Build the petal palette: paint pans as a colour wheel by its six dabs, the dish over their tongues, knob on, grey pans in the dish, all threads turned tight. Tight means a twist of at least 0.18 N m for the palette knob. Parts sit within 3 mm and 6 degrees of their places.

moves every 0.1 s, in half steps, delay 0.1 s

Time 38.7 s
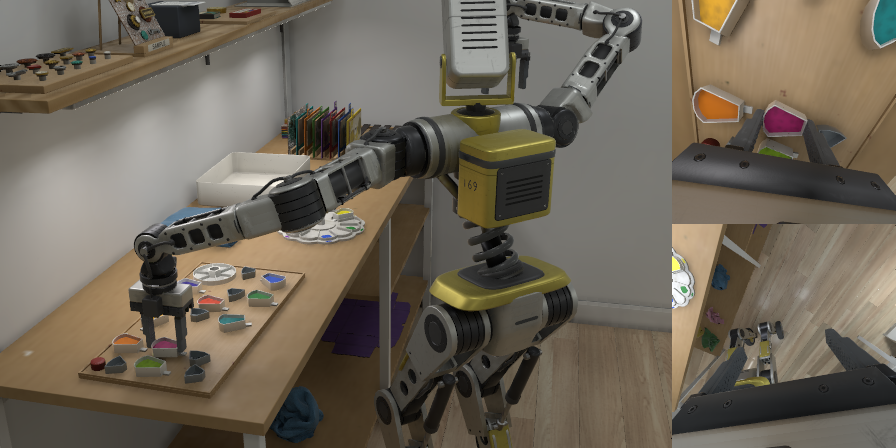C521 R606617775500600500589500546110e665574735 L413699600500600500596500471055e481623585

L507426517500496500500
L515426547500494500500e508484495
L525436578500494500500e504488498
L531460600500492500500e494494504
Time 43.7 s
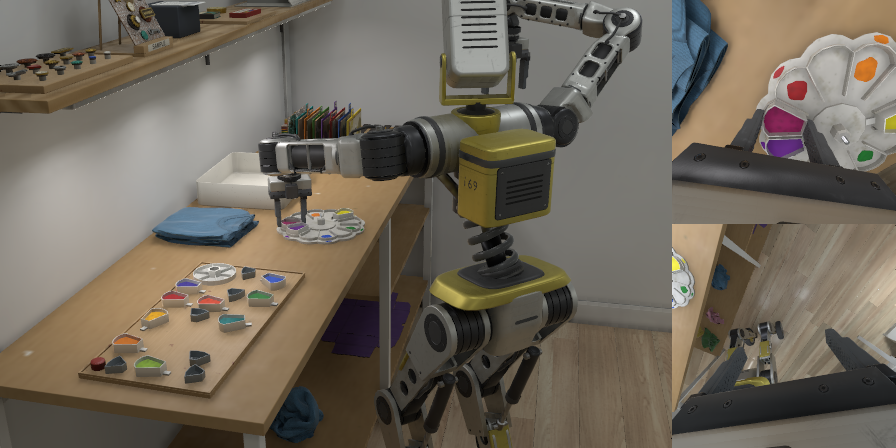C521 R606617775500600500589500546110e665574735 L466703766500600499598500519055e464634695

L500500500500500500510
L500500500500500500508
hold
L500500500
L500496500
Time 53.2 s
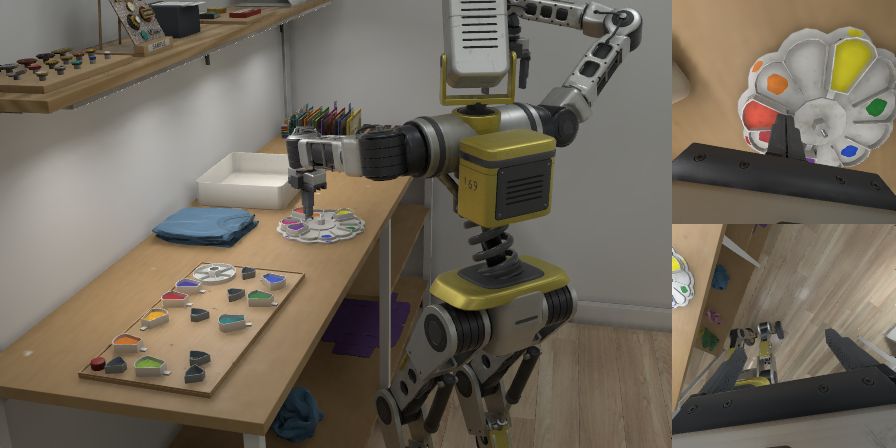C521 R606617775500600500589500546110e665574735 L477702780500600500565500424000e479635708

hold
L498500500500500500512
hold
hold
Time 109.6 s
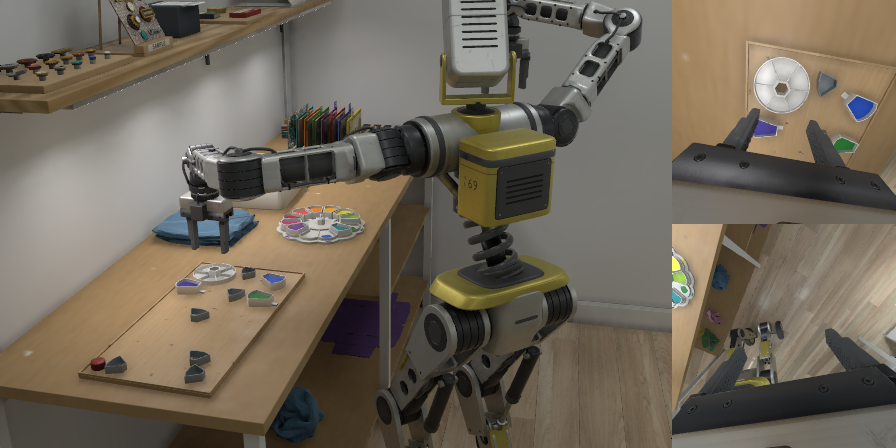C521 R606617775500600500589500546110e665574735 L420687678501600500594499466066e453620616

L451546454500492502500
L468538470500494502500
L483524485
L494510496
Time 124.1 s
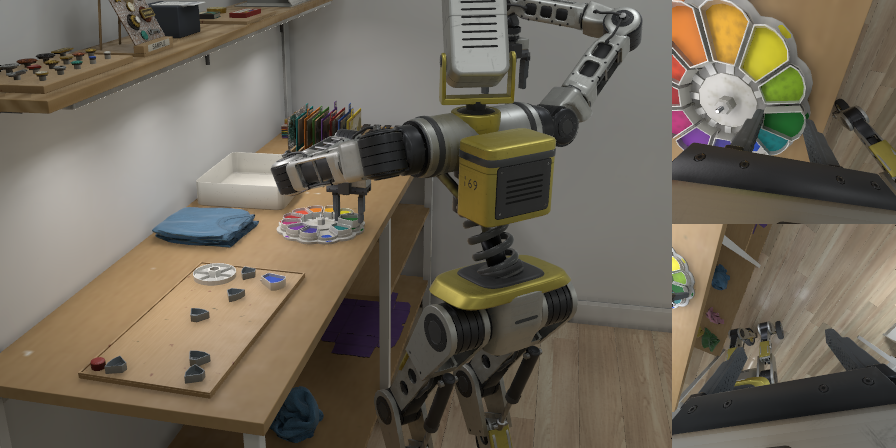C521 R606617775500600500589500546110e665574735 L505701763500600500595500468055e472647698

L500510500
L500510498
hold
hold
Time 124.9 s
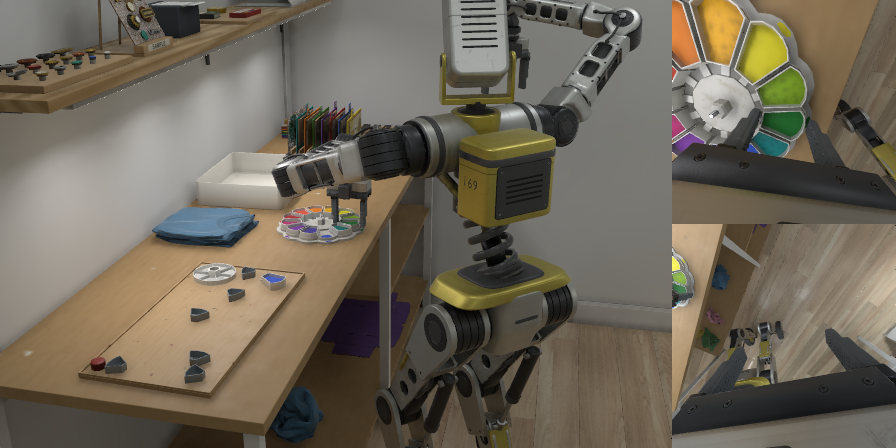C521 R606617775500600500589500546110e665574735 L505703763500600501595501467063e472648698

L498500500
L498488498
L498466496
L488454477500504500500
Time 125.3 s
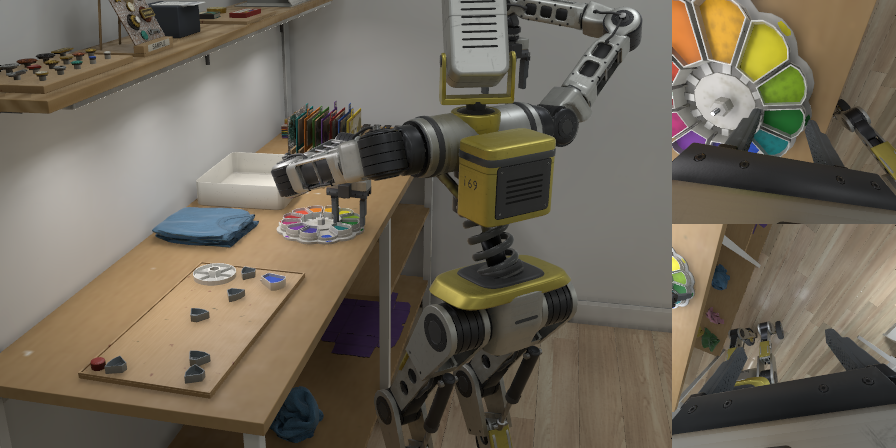C521 R606617775500600500589500546110e665574735 L505700762500600501595500467063e472646698

L468458442500508500500
L452470412500512500503e433486425
L443486396498514500500e430488407
L442498388498516498500e435488393
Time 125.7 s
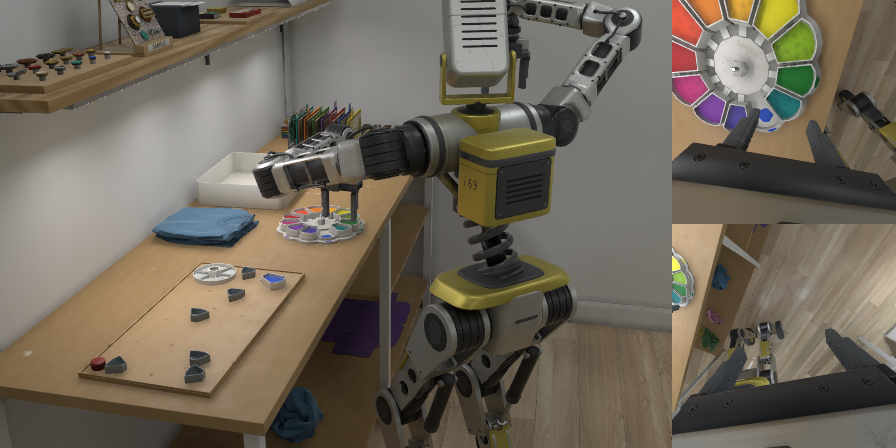C521 R606617775500600500589500546110e665574735 L495693745499600501592501460066e459643683

L440502385498518498500
L440500383498518500500
L440500385498518500500
L440502385498518500500
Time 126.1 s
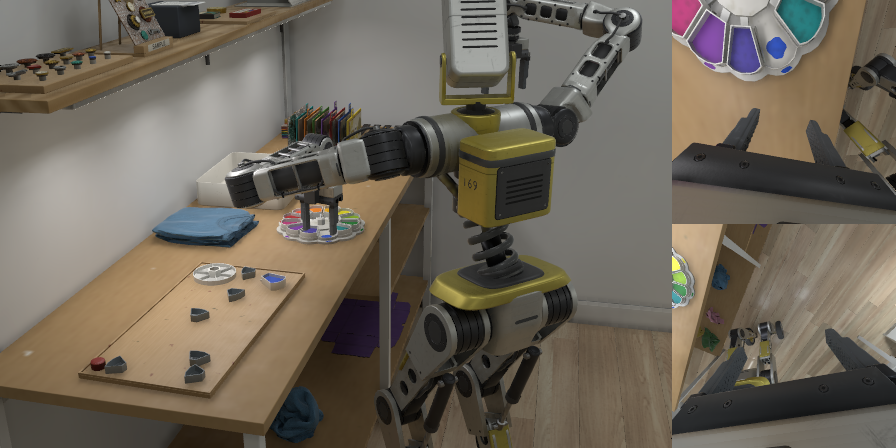C521 R606617775500600500589500546110e665574735 L484693723500600501586500449066e450641663

L440502385500518500500
L442502386500518500500
L442502388498518500500
L442506392498514500500
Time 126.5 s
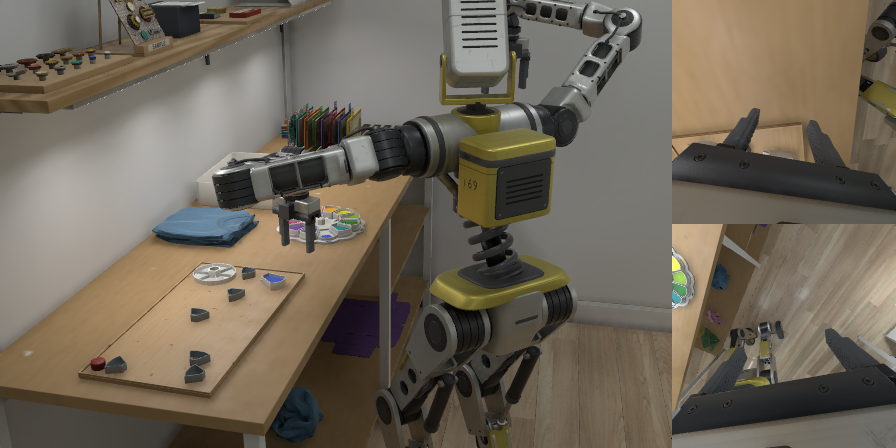C521 R606617775500600500589500546110e665574735 L470693695500600500577500437066e449628626

L447510400498512500500
L458512419500510500500
L470510444500506500500
L482508469
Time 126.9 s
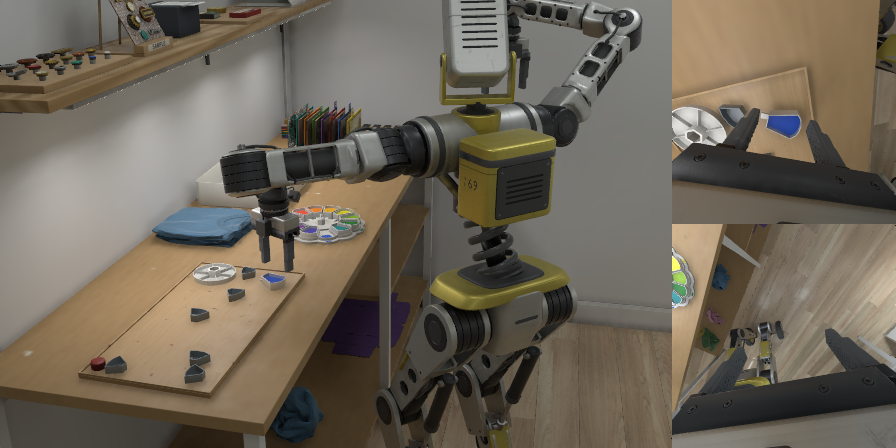C521 R606617775500600500589500546110e665574735 L461695677500600501572500431066e457615609

L491504487
L496502496
hold
L500500500
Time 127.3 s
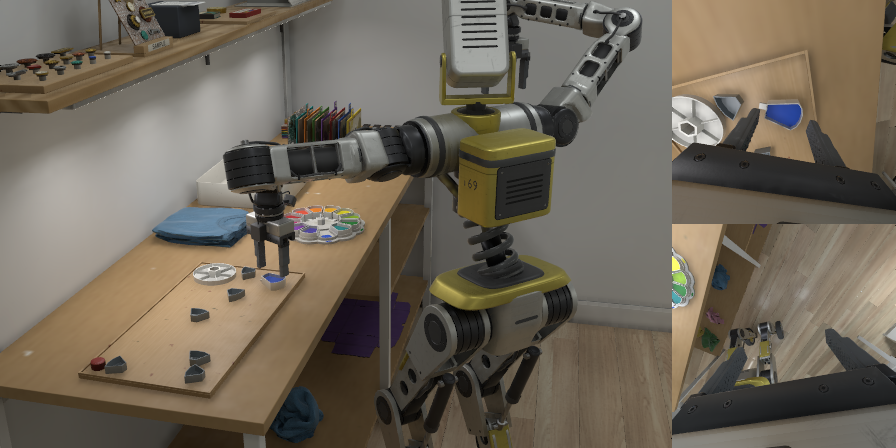C521 R606617775500600500589500546110e665574735 L460696675500600500573500431066e457614608

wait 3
L500514500500502500500
L500526500
L500530500
L500524500
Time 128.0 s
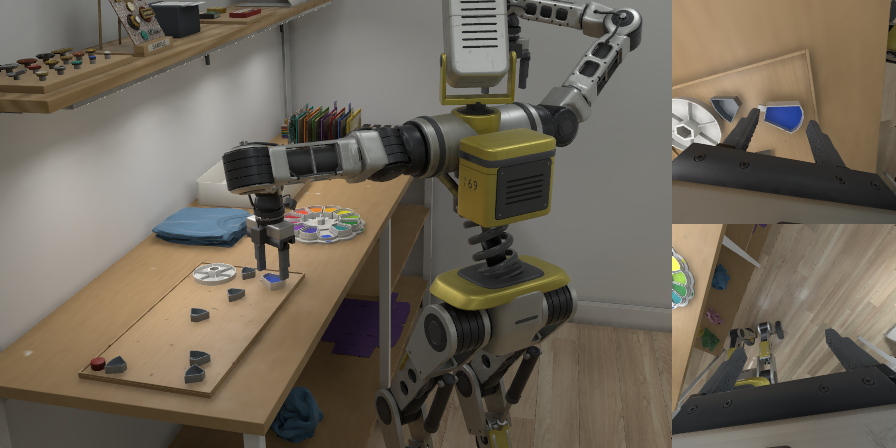C521 R606617775500600500589500546110e665574735 L459700675500600500572500431066e456616610

L500514500
L500506500500500502485
hold
hold
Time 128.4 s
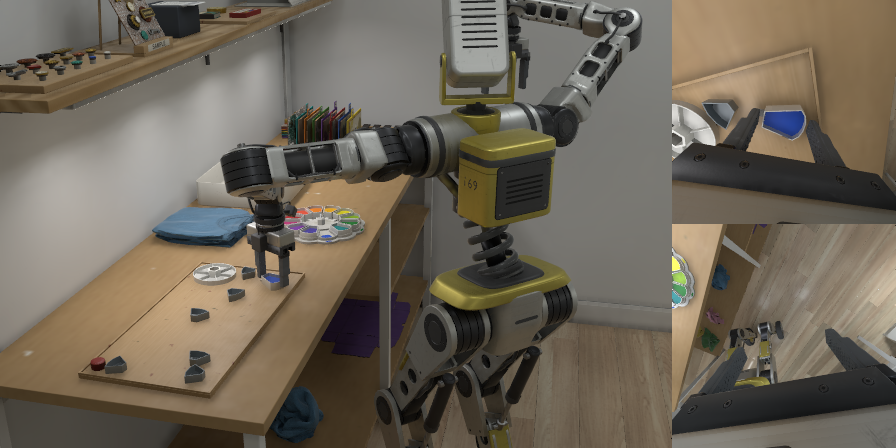C521 R606617775500600500589500546110e665574735 L459702676500600500572500430055e456616610

hold
L500496500
L500480500500500500495
L500462502
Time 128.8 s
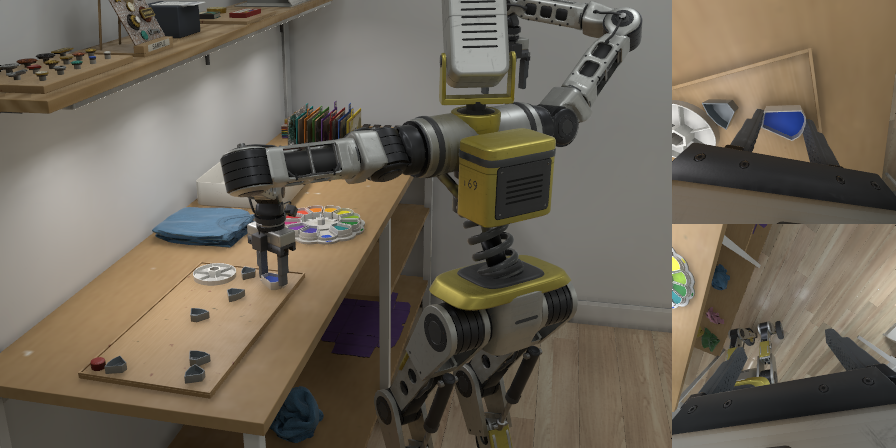C521 R606617775500600500589500546110e665574735 L460702675500600500572500430055e456616610

L505450514500504500500
L514446533500510498500
L528458564498516498500
L538474591498520500500
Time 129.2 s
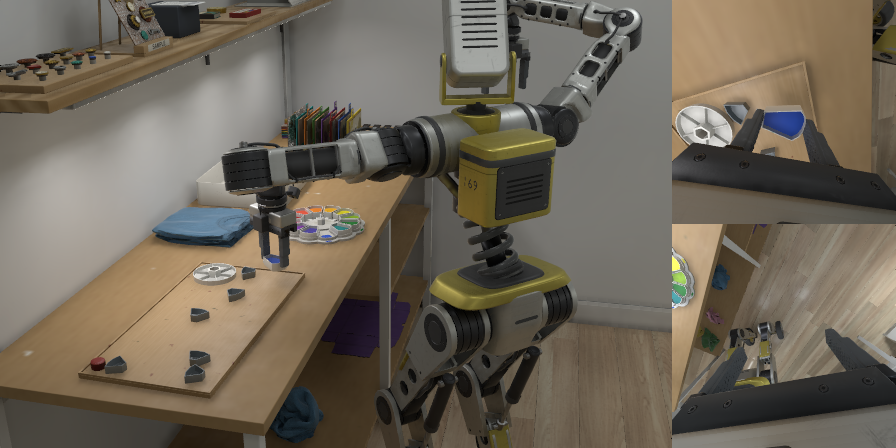C521 R606617775500600500589500546110e665574735 L463690683500600500567500426055e454618614

L543488605500524500500
L544496609502526500500e470558616
L544500609502528500500
L542500609500528502500
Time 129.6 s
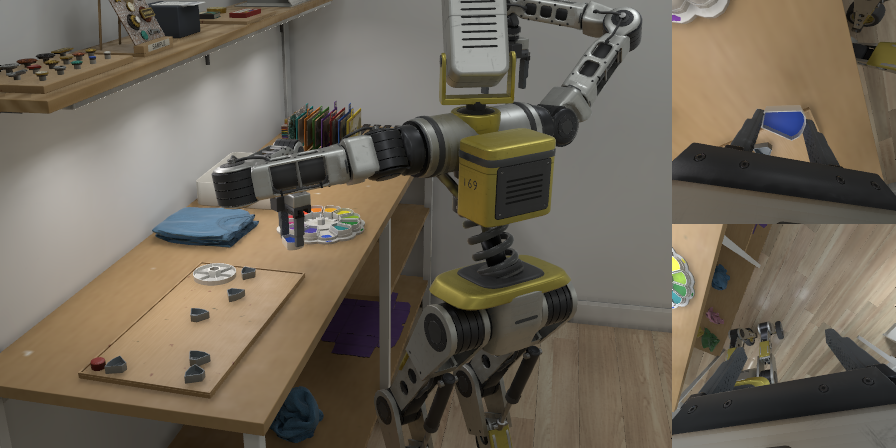C521 R606617775500600500589500546110e665574735 L472688707500600500551500414055e447632639

L544502607500528500500
L546500608502528500500
L546500608502528500500
L545502605500524500500
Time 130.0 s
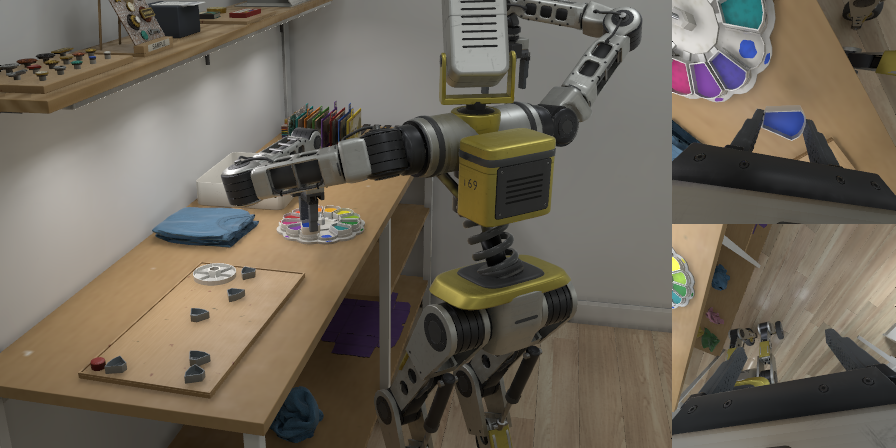C521 R606617775500600500589500546110e665574735 L482689730500600499532499405055e451639666

L539504597502520500500
L534510581502516500500
L522516554502510500500
L512520531502506500500
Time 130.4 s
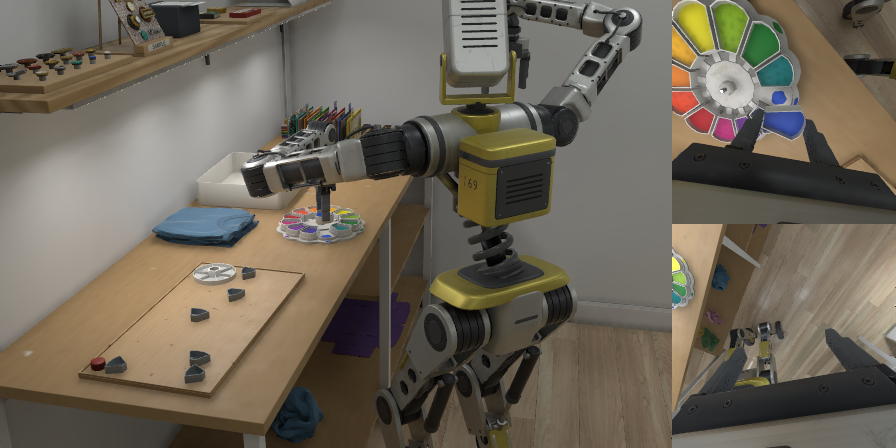C521 R606617775500600500589500546110e665574735 L489691748500600499520499402055e458641683

L503514512
L502506502
L500502500500500500500
hold
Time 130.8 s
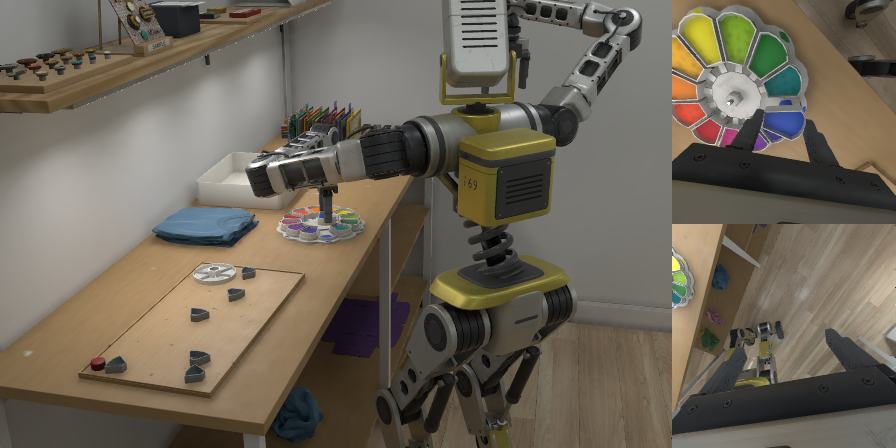C521 R606617775500600500589500546110e665574735 L489693750500600500519500402055e459642684

hold
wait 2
L500514500
L500530500500500498500
L500534500
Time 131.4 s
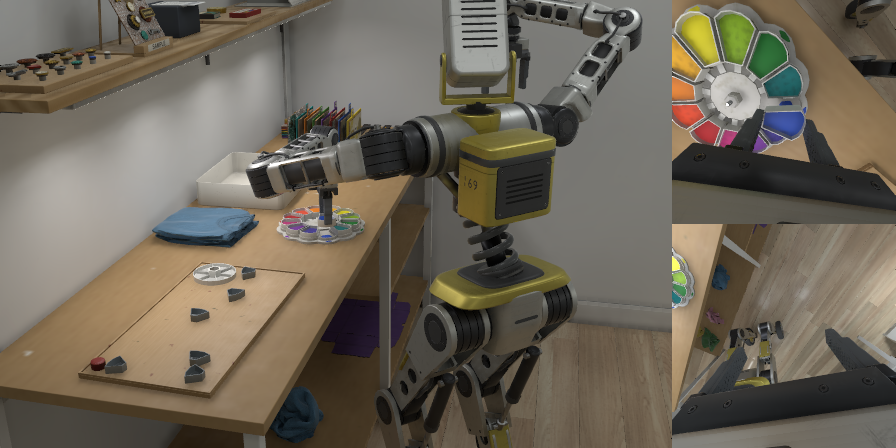C521 R606617775500600500589500546110e665574735 L489696750500600500519500402055e459644684

L500528500
L500522498
L500516498
L498512500
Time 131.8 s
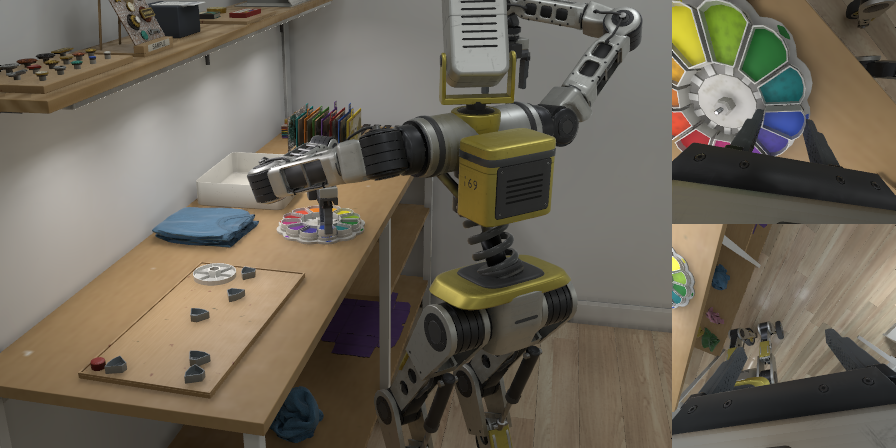C521 R606617775500600500589500546110e665574735 L489701749501600500519500402055e460646683

L500510500
L500510498
hold
hold
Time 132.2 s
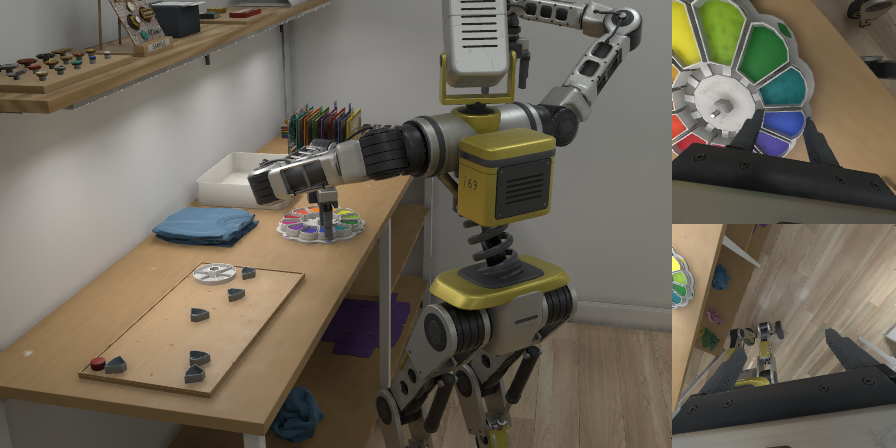C521 R606617775500600500589500546110e665574735 L489703750501600500519500402055e460646683

hold
L500502500500500500510
L500502498500500500508
hold
hold
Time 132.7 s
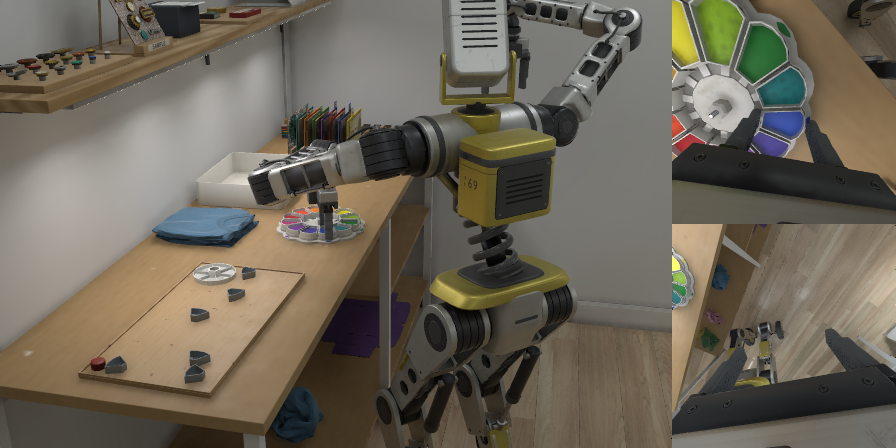C521 R606617775500600500589500546110e665574735 L489703749501600500519500402063e460647683

L500486502
L498466500500496500500
L490442493500486500500e486470497
L479420482498472500500
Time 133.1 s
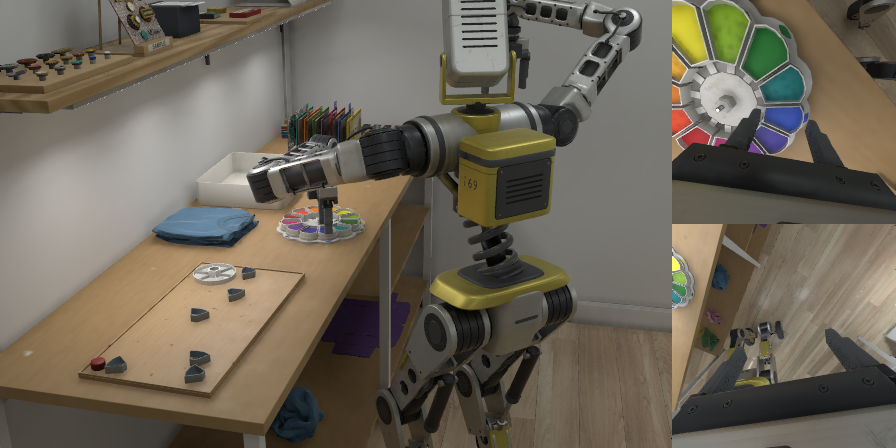C521 R606617775500600500589500546110e665574735 L488696749501600500523500403063e459643683

L459422461498458500475
L432446437500448500500
L415472422500442500500
L410490417498436500500
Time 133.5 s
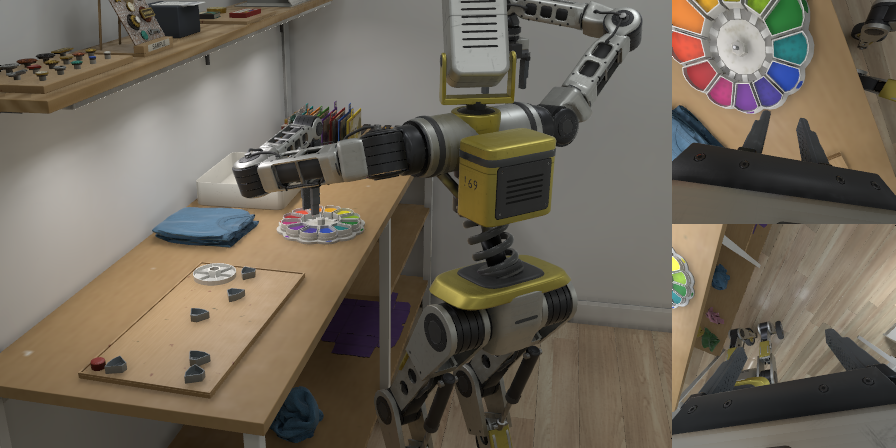C521 R606617775500600500589500546110e665574735 L475684736500600501557500418038e451638669

L408498417498434500500
L406500415500432500500
L406500415500432500500
L408500415498432500500
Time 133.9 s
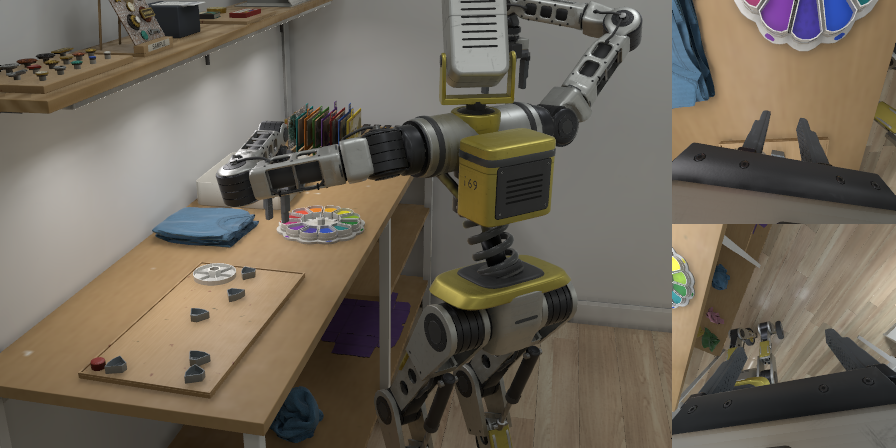C521 R606617775500600500589500546110e665574735 L457683720500600501587500451038e447635651

L408500417498434500500
L408500417500438500500
L408504417500442500500
L412510419500448500500
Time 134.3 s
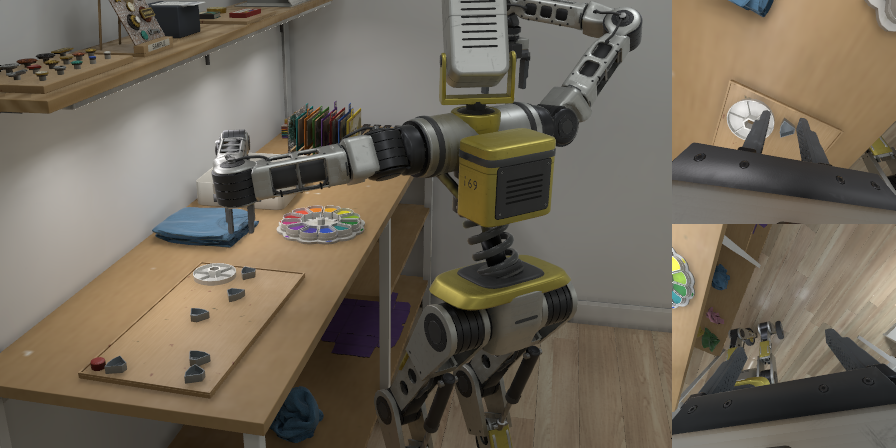C521 R606617775500600500589500546110e665574735 L435683699501600500600499504038e449627628

L430524437500460500500
L459540461498476502500
L481548483498488502500
L494546496
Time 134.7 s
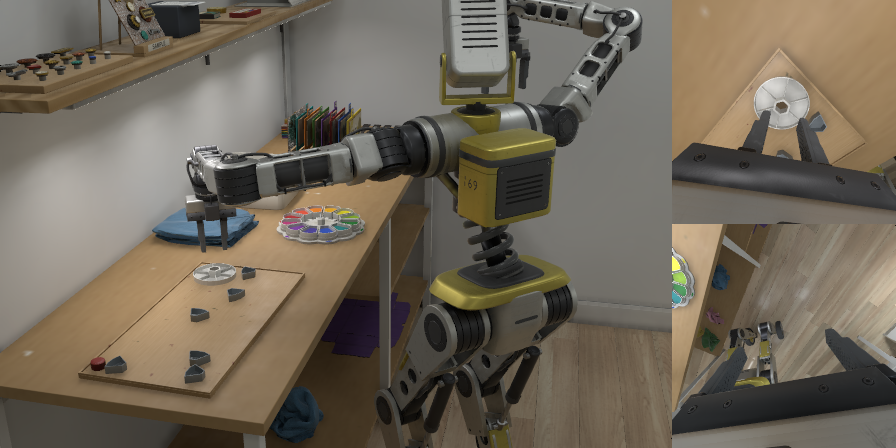C521 R606617775500600500589500546110e665574735 L424691689500600500597500525038e450625623

L500534500
L500516500
hold
hold
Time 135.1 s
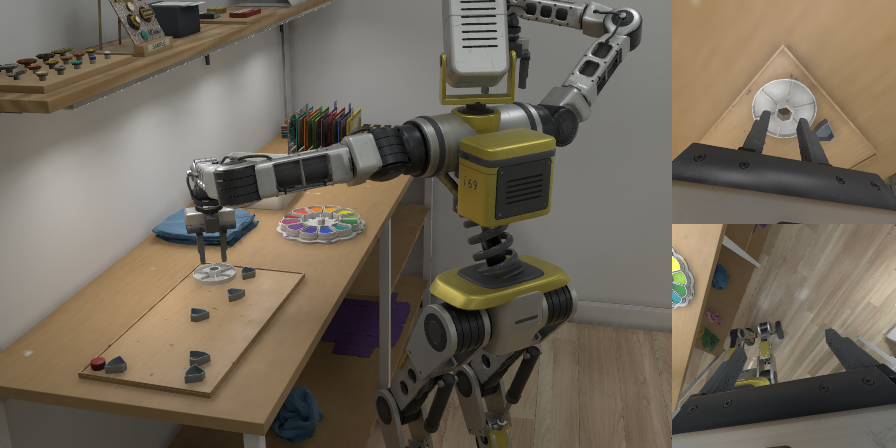C521 R606617775500600500589500546110e665574735 L424695689500600500597500525038e450626624

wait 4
L500514500500504500500
L500526500500506500500
L500530500
L500524500
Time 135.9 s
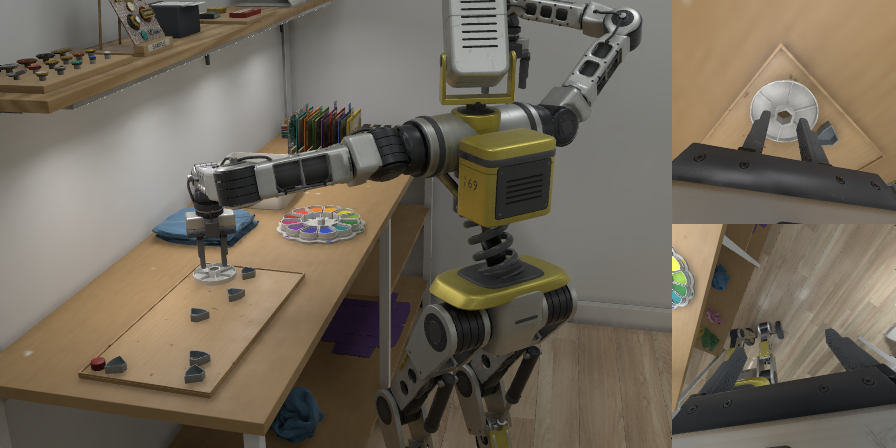C521 R606617775500600500589500546110e665574735 L424700689500600500597500523038e450628624

L500514500
L500504500500500500484
hold
hold
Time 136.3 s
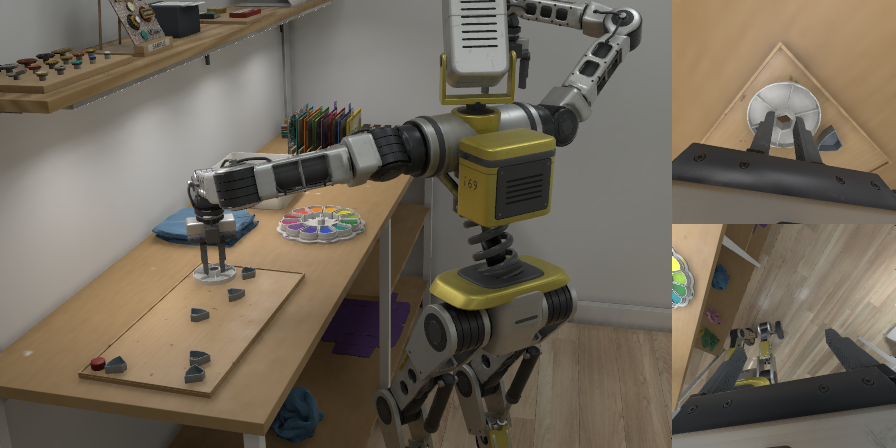C521 R606617775500600500589500546110e665574735 L424702689500600500597500523027e450628625

hold
L500496500500500500493
L500480500500500500504
L500460500
L500446500
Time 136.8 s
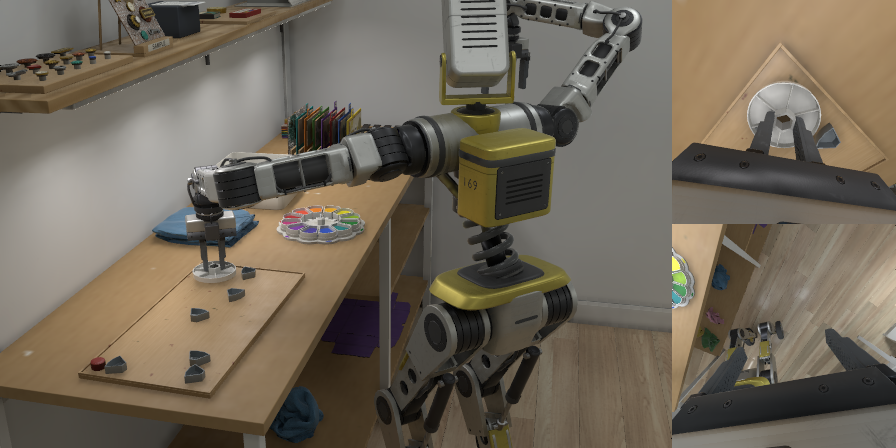C521 R606617775500600500589500546110e665574735 L424697689500600500597500523027e450627624

L500442502
L500442502
L506444506
L526454532
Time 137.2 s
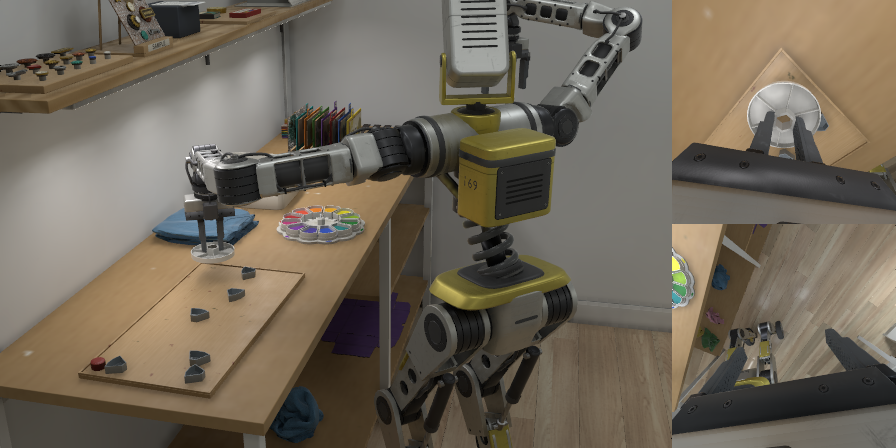C521 R606617775500600500589500546110e665574735 L424685690500600500597500523027e450625623

L550468562500502500500e487512543
L564482585500502500500e486522561
L571492595e486528577
L577500598e490528587
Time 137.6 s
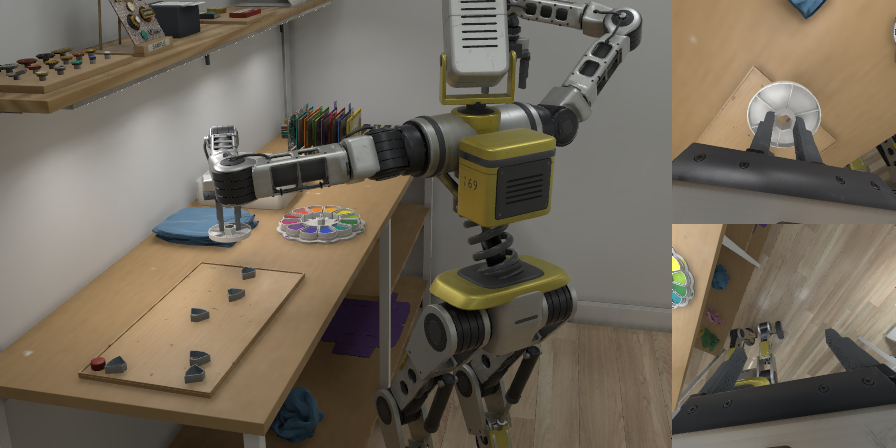C521 R606617775500600500589500546110e665574735 L437680707500600500598500522027e447629636

L577500598500502500500
L577500598
L575500598
L575500598502502498500
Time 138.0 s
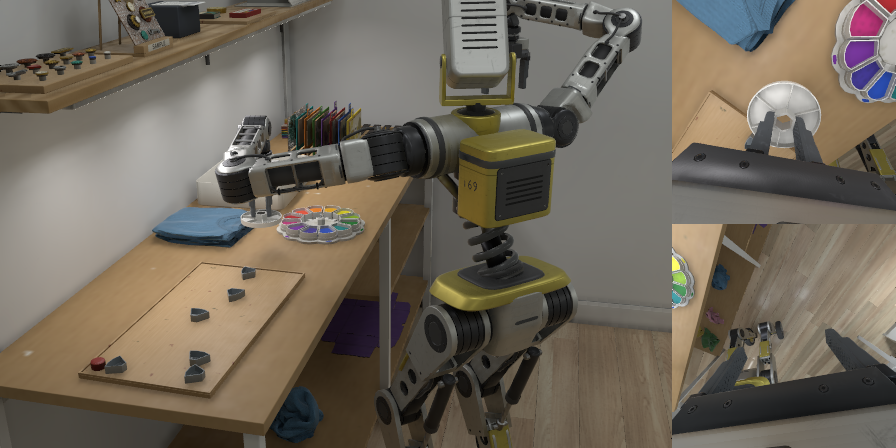C521 R606617775500600500589500546110e665574735 L454680729500600499598500521027e448635658

L577500598
L577500598
L575502598500502500500
L575504598
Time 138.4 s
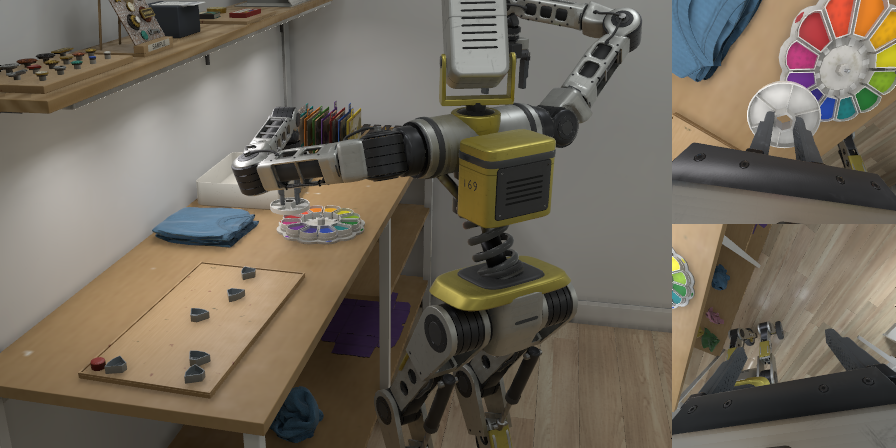C521 R606617775500600500589500546110e665574735 L471680750501600500598499520027e456637681

L576512594
L562530581
L548548562502502500500
L526552534e530512526
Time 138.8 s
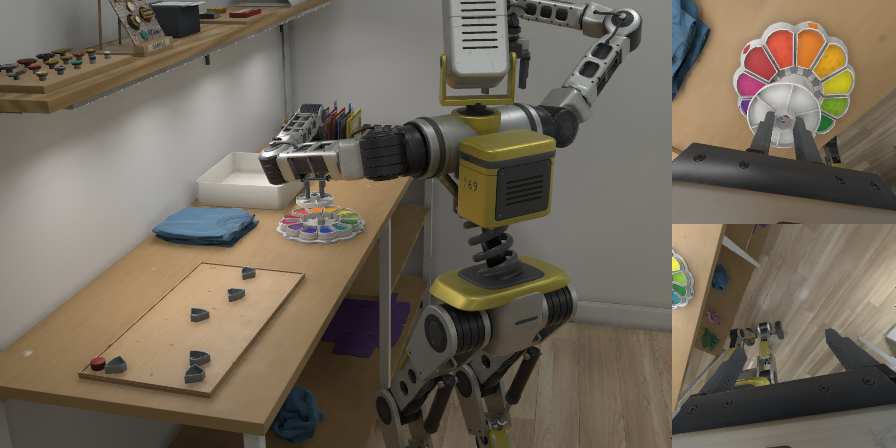C521 R606617775500600500589500546110e665574735 L484686768501600499598500519027e468639698

L509544513
L500524502
L500510500
hold
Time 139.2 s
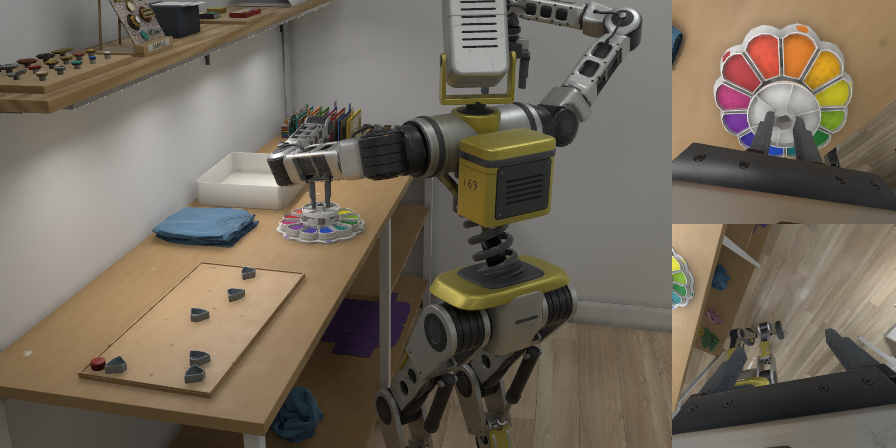C521 R606617775500600500589500546110e665574735 L486692770501600500598499518027e470641699

hold
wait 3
L500510500
L498518498498498500500
L498520498
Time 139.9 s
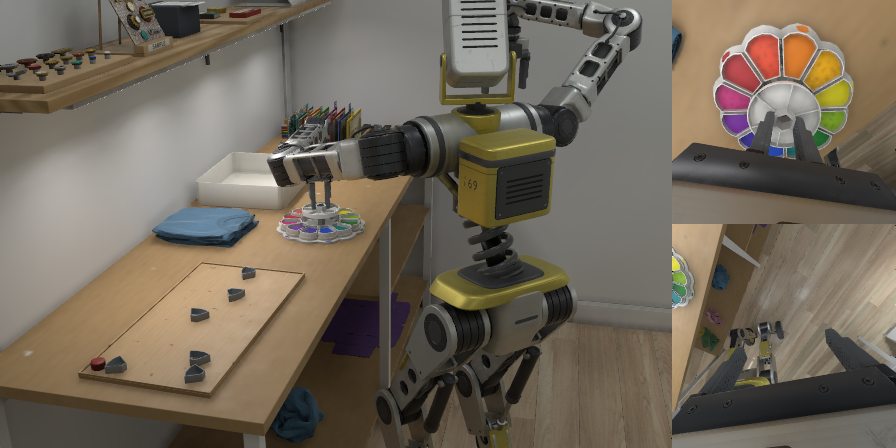C521 R606617775500600500589500546110e665574735 L486694769501600500598499519027e471642699

L500516500
L500514500
L500514500
L500514500
